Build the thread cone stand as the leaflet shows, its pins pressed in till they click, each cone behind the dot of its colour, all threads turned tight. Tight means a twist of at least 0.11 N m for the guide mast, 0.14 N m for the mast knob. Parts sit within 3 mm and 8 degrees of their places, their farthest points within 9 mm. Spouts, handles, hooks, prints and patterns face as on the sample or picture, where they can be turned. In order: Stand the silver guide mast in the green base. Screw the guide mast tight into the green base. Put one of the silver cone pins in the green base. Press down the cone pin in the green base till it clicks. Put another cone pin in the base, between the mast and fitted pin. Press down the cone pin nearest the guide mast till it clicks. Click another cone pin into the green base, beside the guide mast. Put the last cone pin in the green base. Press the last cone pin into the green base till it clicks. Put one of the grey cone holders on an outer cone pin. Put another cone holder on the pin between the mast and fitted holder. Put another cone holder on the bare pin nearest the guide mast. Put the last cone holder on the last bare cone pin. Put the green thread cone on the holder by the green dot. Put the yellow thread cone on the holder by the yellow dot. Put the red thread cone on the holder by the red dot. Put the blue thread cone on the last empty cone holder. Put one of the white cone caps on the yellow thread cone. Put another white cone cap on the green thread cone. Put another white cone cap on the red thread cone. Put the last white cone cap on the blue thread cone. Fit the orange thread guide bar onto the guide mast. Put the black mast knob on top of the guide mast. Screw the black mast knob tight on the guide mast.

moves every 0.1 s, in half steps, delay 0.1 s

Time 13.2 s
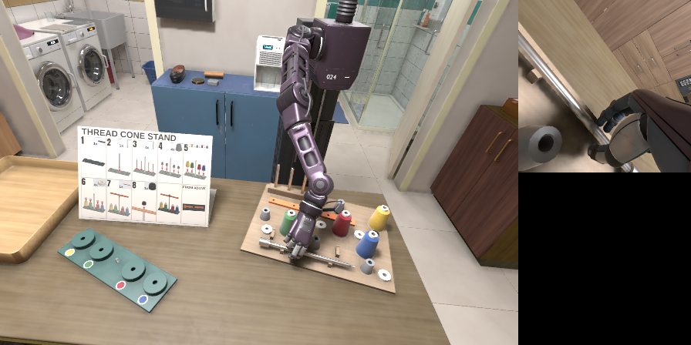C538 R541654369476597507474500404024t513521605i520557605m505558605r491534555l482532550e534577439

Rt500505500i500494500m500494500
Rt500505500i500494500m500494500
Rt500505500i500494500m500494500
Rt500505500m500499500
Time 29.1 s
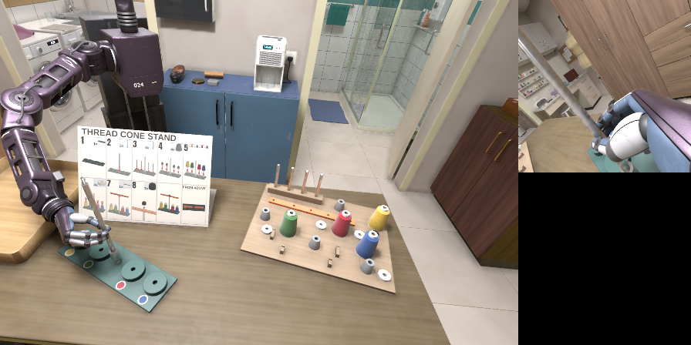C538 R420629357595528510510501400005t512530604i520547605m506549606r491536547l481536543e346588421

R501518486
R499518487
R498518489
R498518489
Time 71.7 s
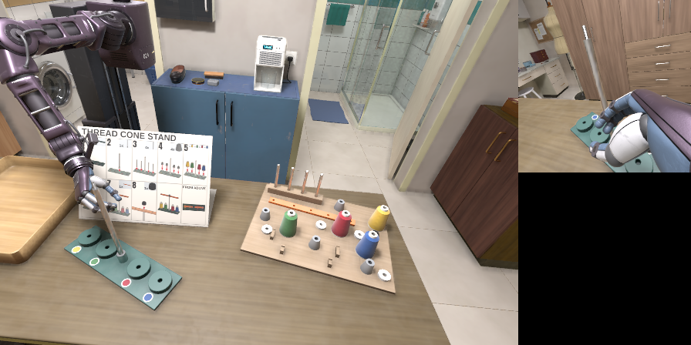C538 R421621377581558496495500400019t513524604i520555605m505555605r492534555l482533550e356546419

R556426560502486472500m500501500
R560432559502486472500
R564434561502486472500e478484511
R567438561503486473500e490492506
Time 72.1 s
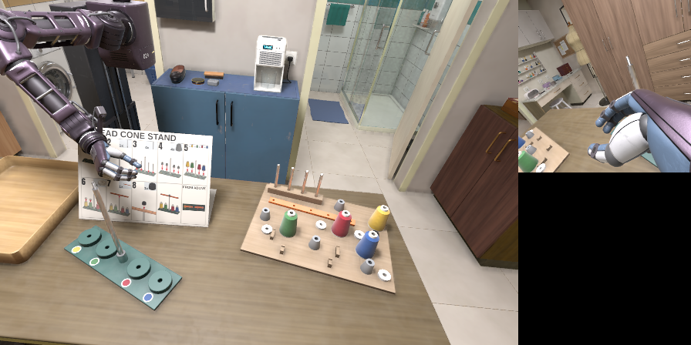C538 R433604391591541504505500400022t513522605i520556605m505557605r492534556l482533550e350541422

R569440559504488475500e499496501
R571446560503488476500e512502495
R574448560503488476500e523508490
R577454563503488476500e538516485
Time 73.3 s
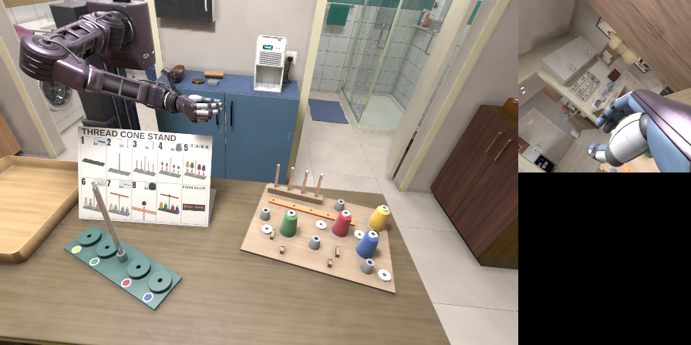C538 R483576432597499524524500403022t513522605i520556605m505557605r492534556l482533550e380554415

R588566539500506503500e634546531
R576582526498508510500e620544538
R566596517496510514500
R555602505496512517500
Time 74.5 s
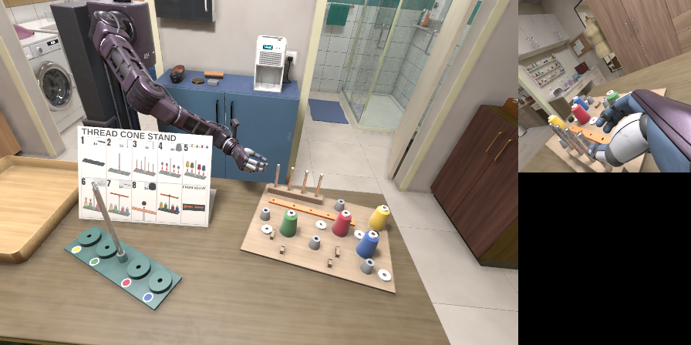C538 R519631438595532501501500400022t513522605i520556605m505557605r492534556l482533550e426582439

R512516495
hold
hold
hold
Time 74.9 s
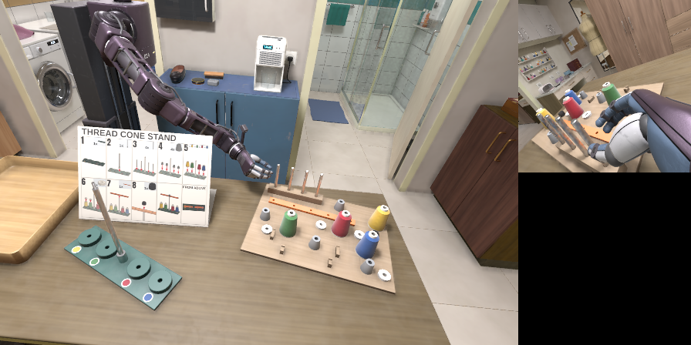C538 R522636437593537498497500400022t513522605i520556605m505557605r492534556l482533550e430585444

R516512497
R529520496
R533522498
R529518496
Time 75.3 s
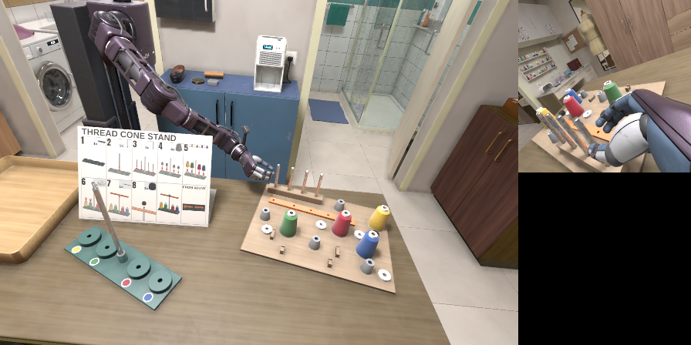C538 R525638437593537498497500400022t513522605i520556605m505557605r492534556l482533550e432586447

R517512495
hold
hold
Rt500506500i500495500m500495500
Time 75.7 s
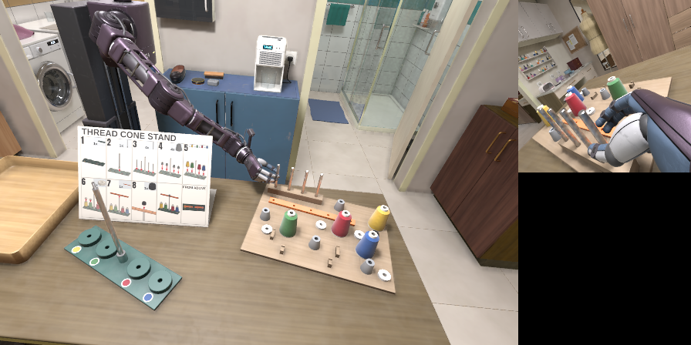C538 R529639436593537498497500400022t513522605i520556605m505557605r492534556l482533550e435588452

hold
Rt500506500i500495500m500495500
R501504499500500500500t500506500i500495500m500495500
Rt500505500i500495500m500495500
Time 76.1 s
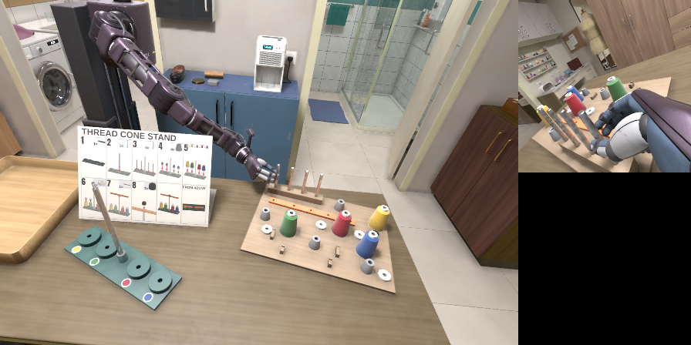C538 R529639436593537497497500400011t513528605i520551605m505552605r492534556l482533550e435588452

Rt500506500i500495500m500495500
Rt500501500i500499500m500495500
Rt500506498i499497499m500499499
Rt501511496i499495498m500498498r500500497l501500498
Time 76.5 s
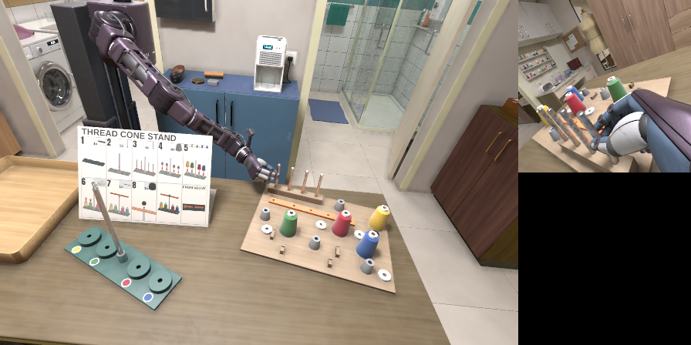C538 R529639436593537497497500400006t513529606i520549606m505547606r492534556l482533550e435588452

hold
Ri499494498m499496498
Rm499495498r500500498l500500498
Rr500500498
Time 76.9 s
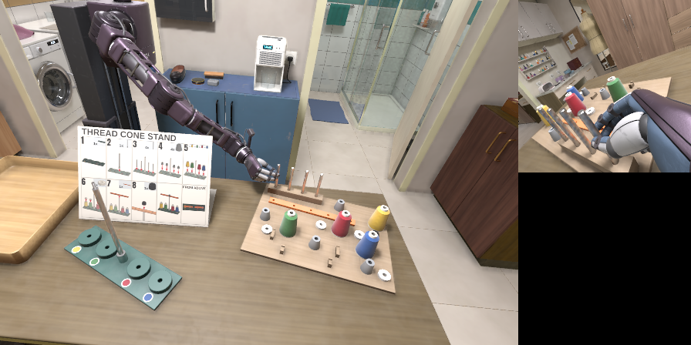C538 R529639436593537497497500400005t513531605i520549606m505548605r492534553l483533548e435588452

hold
Rm500496499r500500498l500500498
hold
hold
Rr500501498l500501499
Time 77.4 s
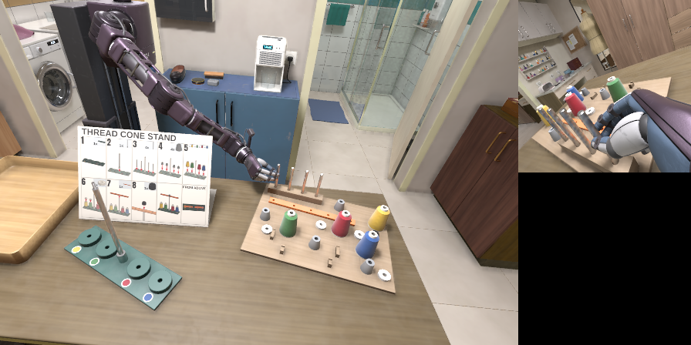C538 R529639436593537497497500400005t513531605i520548606m505548605r492534550l482533546e435588452

R503504497
R503502497
hold
hold
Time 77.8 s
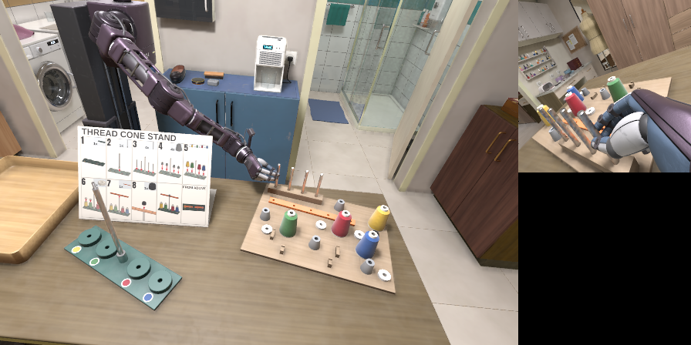C538 R529639437593537497497500400005t513531605i520548606m505548606r492535549l482534545e435588452

hold
R501486499
R501468499
R500456497
R500456497
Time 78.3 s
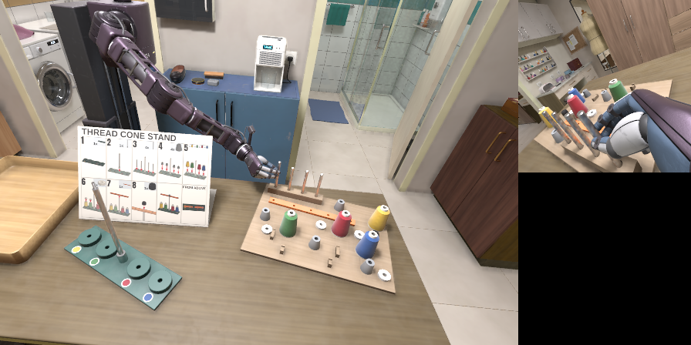C538 R529636437593537497497500400005t513531605i520548606m505548606r492535549l482534545e434585450

R500470497
hold
hold
hold
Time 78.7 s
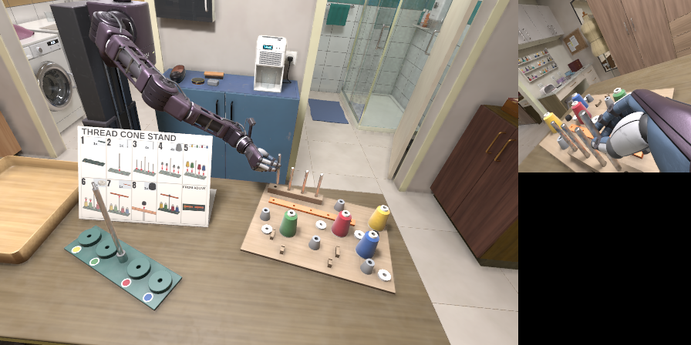C538 R529629437593537497497500400005t513531605i520548606m505548606r492535549l482534545e433581445

R499504490500502500500
R494502484
R495502486
hold
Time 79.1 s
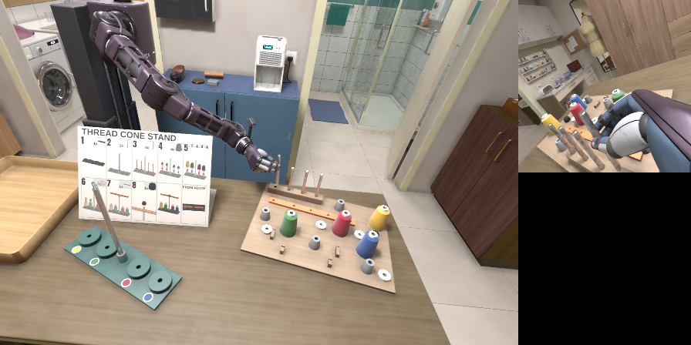C538 R528629435593538496496500400005t513531605i520548606m505548606r492535549l482534545e433581445

hold
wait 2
R500502497
R500494497e514482509
R500476497e514464509
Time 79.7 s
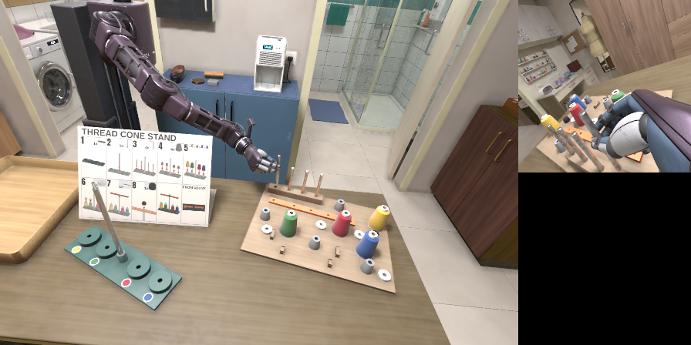C538 R528629435593538497496500400005t513531605i520548606m505548606r492535549l482534545e432581445

R500460497e511452509
R500454497e509448508
R500456497e511450509
R500466497e511456512
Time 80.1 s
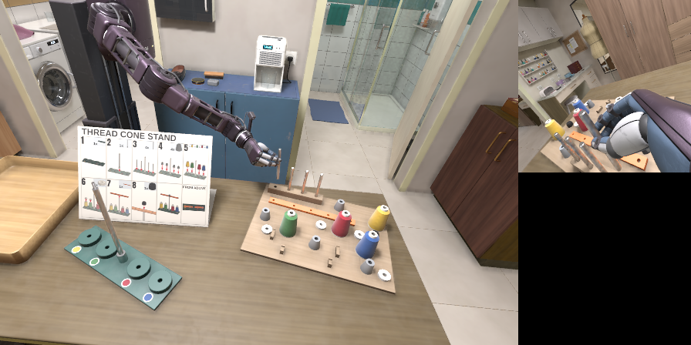C538 R528621435593538496496500400005t513531605i520548606m505548606r492535549l482534545e433573444

R500482497e511474512
Re512488511
hold
hold
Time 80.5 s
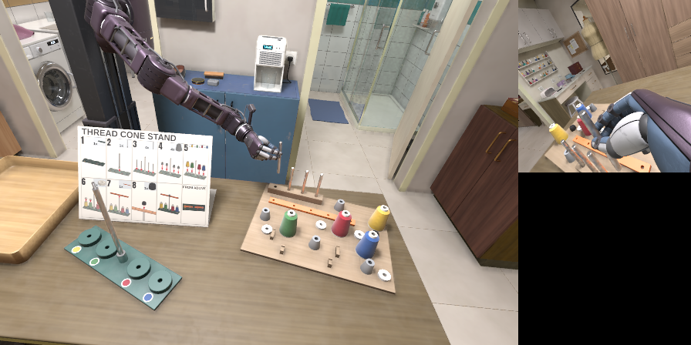C538 R528616435593538496496500400005t513531605i520548606m505548606r492535549l482534545e433568445

hold
hold
B504501497
B513502491
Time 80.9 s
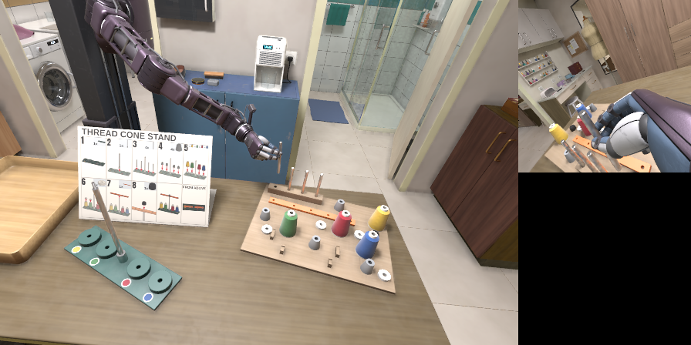C538 R528616435593538496496500400005t513531605i520548606m505548606r492535549l482534545e433568445

B526504484
B538506477
B547507471
R510510496 B554508466
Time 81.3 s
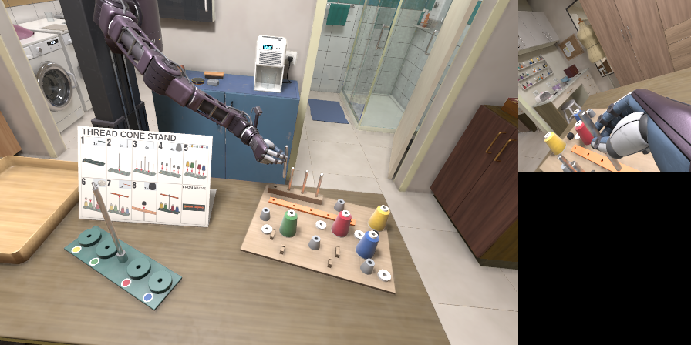C538 R534616427592537491491500400005t513531605i520548606m505548606r492535549l482534545e439568442

B557508464
B558508463
B556508465
Ri498494498m500495498r499501499l500501499 B552508467
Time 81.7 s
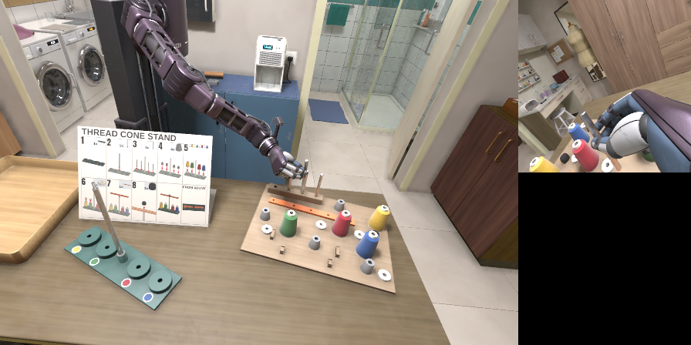C538 R547616409591538482480500402005t513531605i520548606m505548606r492535549l482534545e453568435

B544506472
B534505478
B523503486
B511502494
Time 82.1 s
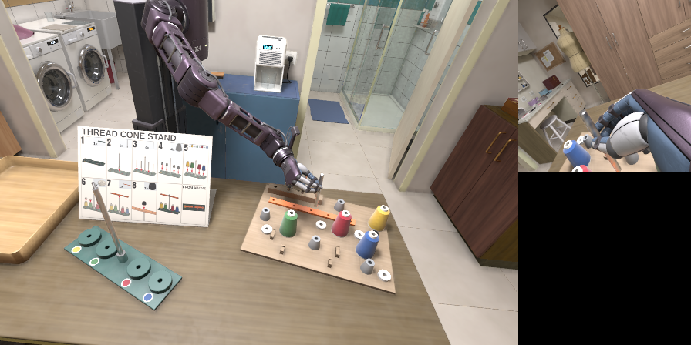C538 R555617396589538475473500404005t513531605i519548606m505547606r491536548l482535544e463568428

B507502496
B514507490
B527512480
B540517472
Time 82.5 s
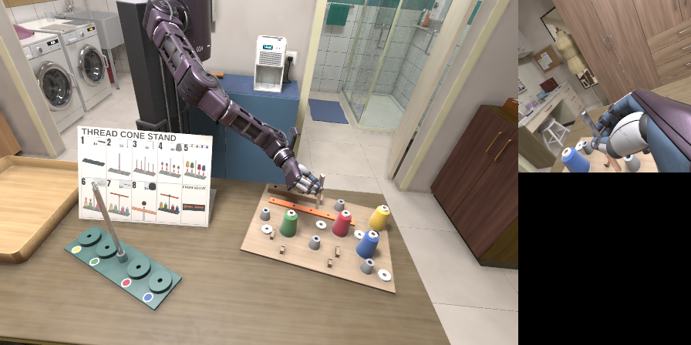C538 R554615393589537472470500405005t513531605i519548606m505547605r491536548l482535544e466568427

B549521467
B555524463
B557525461
R513506499 B556525460
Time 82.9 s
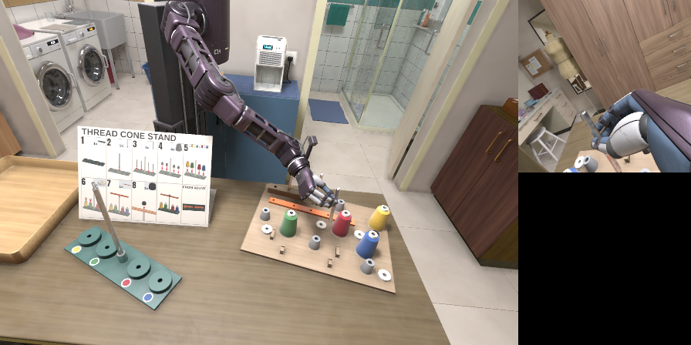C538 R563616380585537464461500408005t513531605i519548606m505547605r491536548l482535544e480568426

B551524463
R502506493 B545521467
B535516474
B524511482
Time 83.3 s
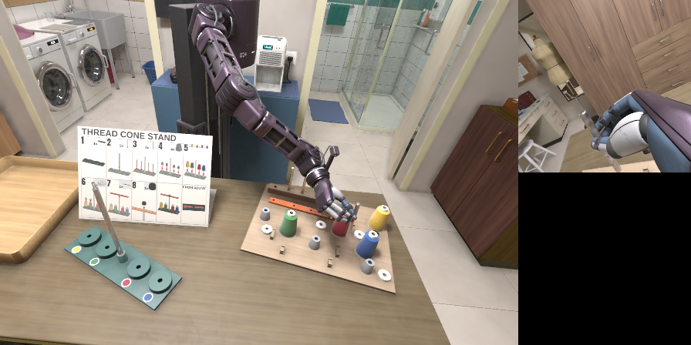C538 R572616368581537455451500413005t513531605i519548606m505547605r491536548l482535544e493568422

B511505492
hold
hold
hold
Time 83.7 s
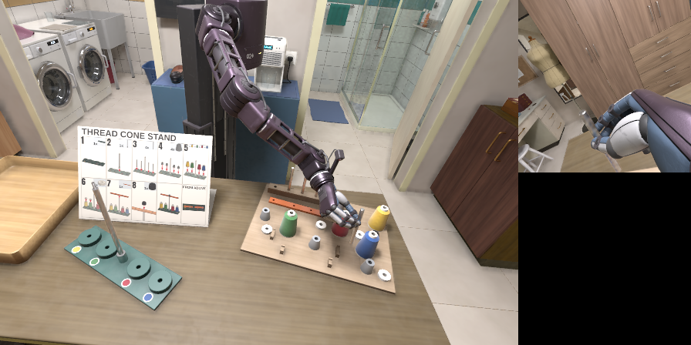C538 R572616365580537453449500414005t513531605i519548606m505547605r491536548l482535544e496568419

hold
hold
hold
hold
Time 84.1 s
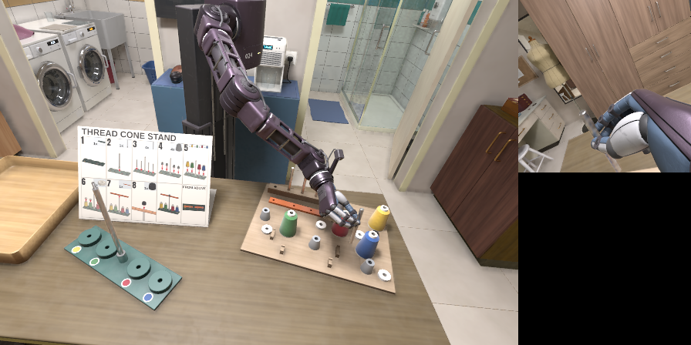C538 R572616365580537453449500414005t513531605i519548606m505547605r491536548l482535544e497568420

R502506493
hold
hold
R487518485
